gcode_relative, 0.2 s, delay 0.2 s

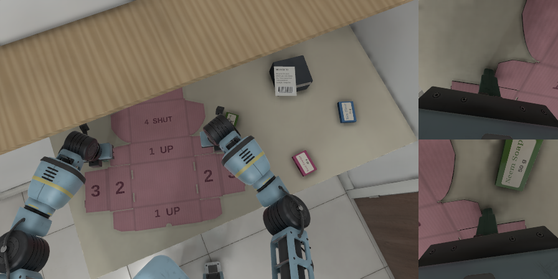R 602 -213 12, 2 -1 -100, -5 -100 1, 0. L 622 191 12, 0 0 -100, -5 -100 0, 0. Base. Camera 365 -133 1069, 24 -5 -97, -18 -98 1

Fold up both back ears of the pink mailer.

T1 G91 G1 X0.4 Y10.1 Z2.2 A0.0 B0.0 C0.0 S0.3
T2 G91 G1 X-0.4 Y-9.6 Z2.6 A0.0 B0.0 C0.0 S0.4
